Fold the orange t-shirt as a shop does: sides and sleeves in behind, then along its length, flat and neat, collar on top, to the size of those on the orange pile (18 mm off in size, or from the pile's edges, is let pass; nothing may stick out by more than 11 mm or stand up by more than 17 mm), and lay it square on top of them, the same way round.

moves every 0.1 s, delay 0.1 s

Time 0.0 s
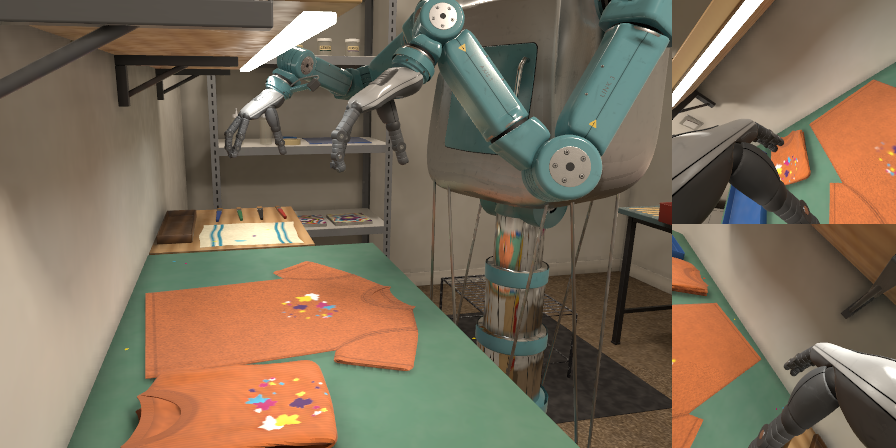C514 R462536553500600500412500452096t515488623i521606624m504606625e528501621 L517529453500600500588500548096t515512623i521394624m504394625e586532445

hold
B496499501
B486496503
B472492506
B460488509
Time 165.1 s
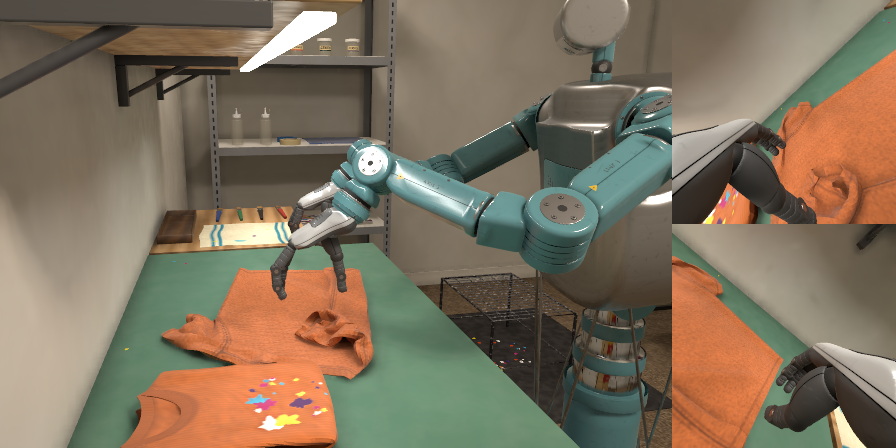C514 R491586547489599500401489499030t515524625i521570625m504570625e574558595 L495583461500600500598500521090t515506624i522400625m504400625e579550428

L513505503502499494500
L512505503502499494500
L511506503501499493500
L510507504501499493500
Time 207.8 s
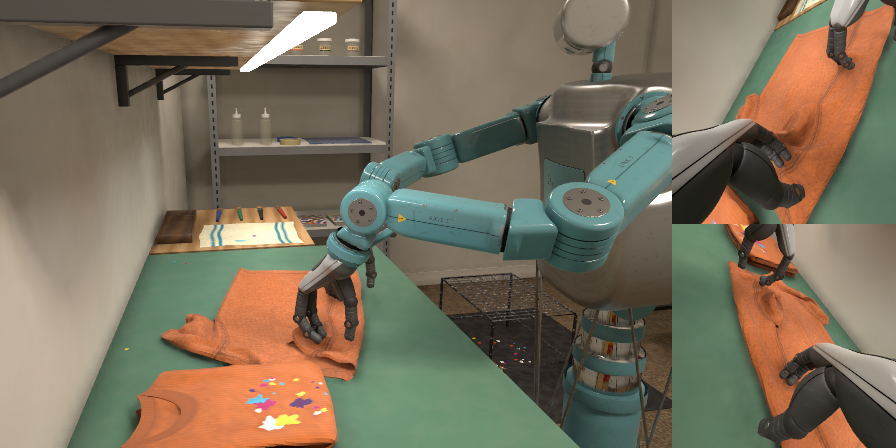C514 R514601507515599508414517452060t515509625i521584626m504584625e566542577 L503597446519598490587479456036t515479625i521428625m504428625e583547420

L503505499
Rm500501500 L502504500
hold
L500501500
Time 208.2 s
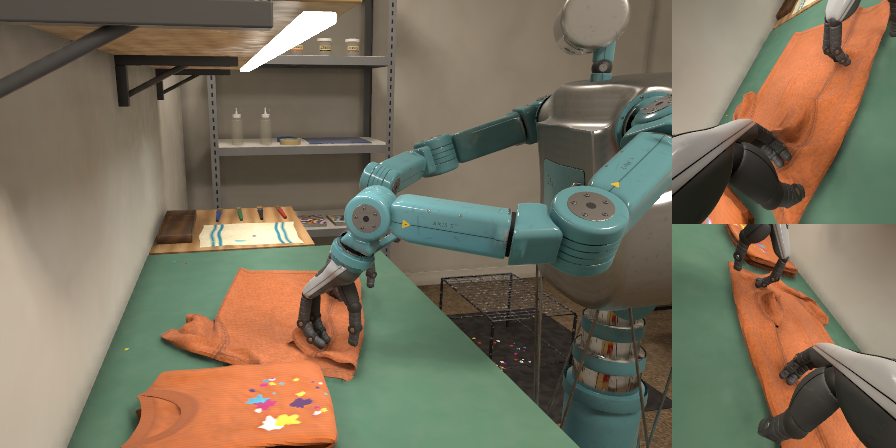C514 R514601507515599508414517452060t515509625i521584626m505585625e566542577 L504599446519598491587479456036t515479625i521428625m504428625e584548419

Rm499501500
hold
Lt500502500i500497500m500497500
L501500499t500508500i500491500m500492500
L502500499t500512500i500487500m500487500
Ri500501499 L502499499
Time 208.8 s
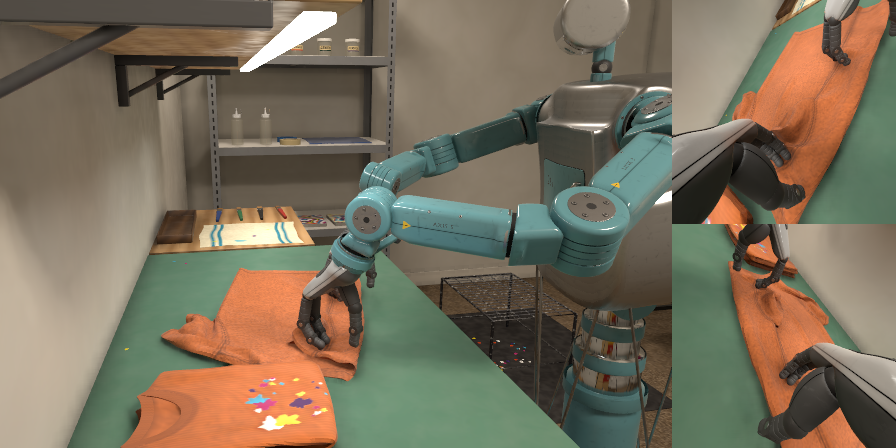C514 R514601507515599508414517452060t515509625i521584626m504585625e566542577 L504599445519598490587479456041t515481625i521425625m504425625e584548419

L502499499
L503499499m500498500
L503500499
L503500499
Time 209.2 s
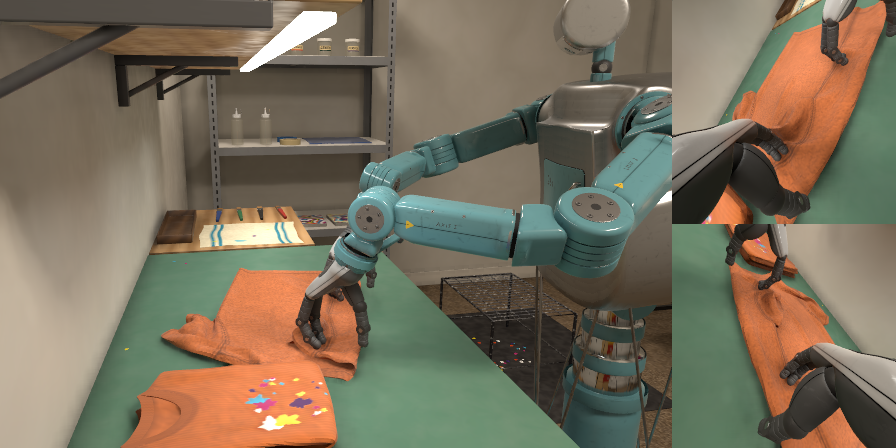C514 R514601507515599508414517452061t515509625i521585625m504585625e566542577 L506598445519598490587479456061t515491625i521415625m504415625e585548418

L502500498
Ri500500501 L502499498
L503500499
Rm501500501 L502500500
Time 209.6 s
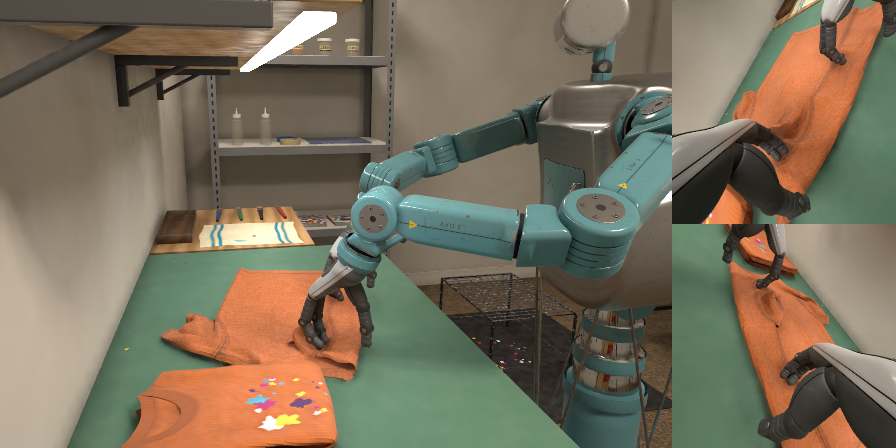C514 R514601507515599508414517452061t515509625i521585625m504585625e566542577 L507598444519598491587479456061t515491625i521415625m504415625e586548417

Rm501500500
L499497500
L500494501
L500492502
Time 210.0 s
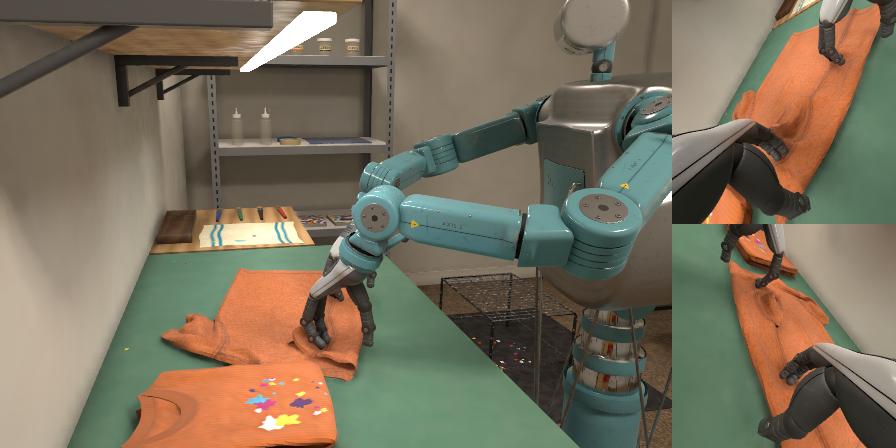C514 R514601507515599508414517452060t515509625i521584626m505584625e566542577 L507598444519598491587479456061t515491625i521415625m504415625e587548416

L500491502
Rm499500501 L499492502
L499493501
L500496501
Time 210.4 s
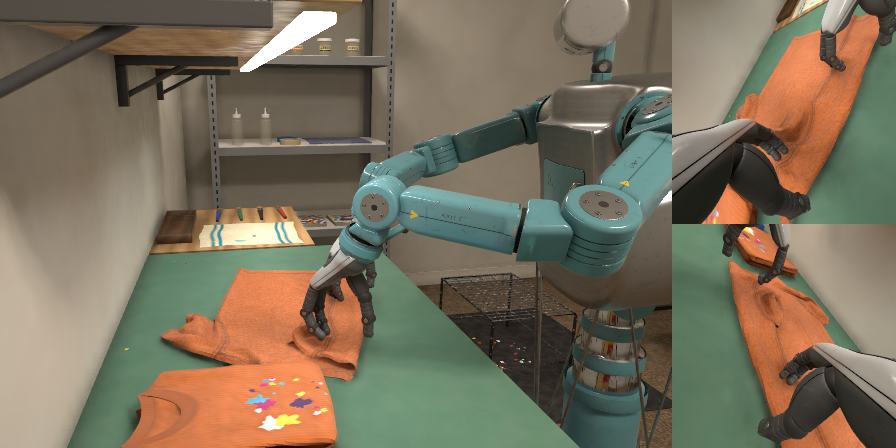C514 R514601507515599508414517452060t515509625i521584626m504584625e566542577 L507594445519598490587479456061t515491625i521415625m504415625e586547416

hold
hold
Rm500501500
L499500500t500503500i500497500m500498500
L495499501501500502500t500508500i500492500m500492500
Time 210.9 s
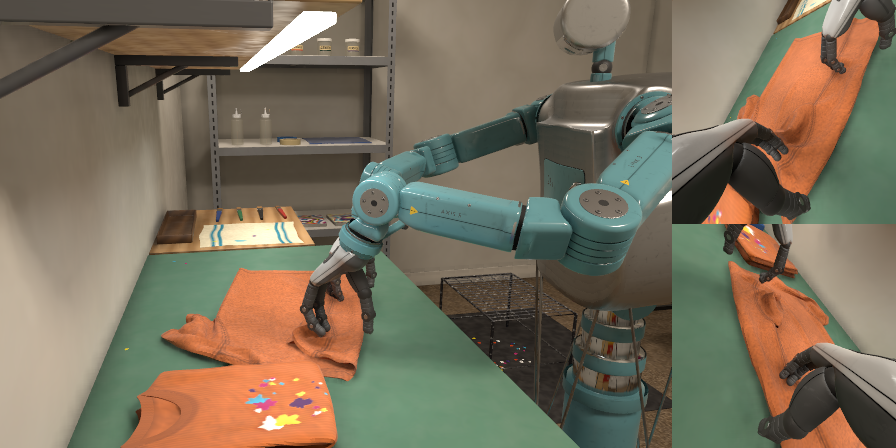C514 R514601507515599508414517452060t515509625i521584626m504584626e566542577 L507593445519598491587479456062t515491625i521415625m504415625e586547416

L490498502502499504500t500512500i500489500m500489500
L487498504503499506500
Rm500501500 L484498505503499508500
Ri501501499 L483498505503499508500
